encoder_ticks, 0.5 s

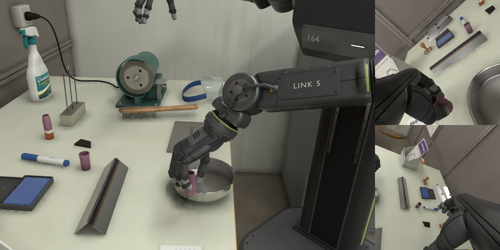R joints 39 90 -14 130 -97 81 -140, 415 -342 349, 0 0 -100, 100 0 0, 81, tips 13 -10 103, 18 89 104, 3 90 105, -11 90 102, -24 88 86. L joints 80 20 -101 83 53 -47 50, 587 -16 94, 1 0 -100, -86 51 0, 15, tips 13 -24 104, 18 -51 106, 3 -52 105, -10 -44 102, -23 -46 92. Torso joints 671. Camera 955 410 479, -59 -69 -43, -76 65 1
2496,3074,1885,3525,939,2966,459,81,13,-10,103,18,89,104,3,90,105,-11,90,102,-24,88,86,2954,2273,901,2992,2649,1517,2612,15,13,-24,104,18,-51,106,3,-52,105,-10,-44,102,-23,-46,92,671

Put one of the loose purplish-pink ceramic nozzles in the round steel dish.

2496,3071,1885,3524,937,2968,459,81,13,-10,103,18,89,104,3,90,105,-11,90,102,-24,88,86,2898,2268,868,3180,2460,1417,2829,1,15,-40,100,17,-41,102,3,-47,103,-10,-44,102,-23,-46,92,671
